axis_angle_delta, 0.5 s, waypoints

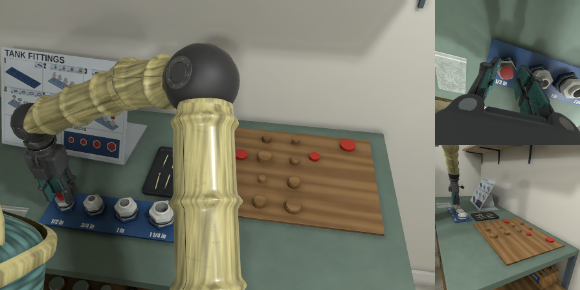R 601 249 71, 0 -1 -100, -1 -100 1, 40. Base. Camera -40 -262 869, 73 11 -67, 14 -99 -1

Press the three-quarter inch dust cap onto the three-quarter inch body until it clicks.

position: 3.2 -7.6 2.7; rotation: 0.01 -0.23 0.97 0.5; gripper: 4.5
base: 0.0 0.0 0.0
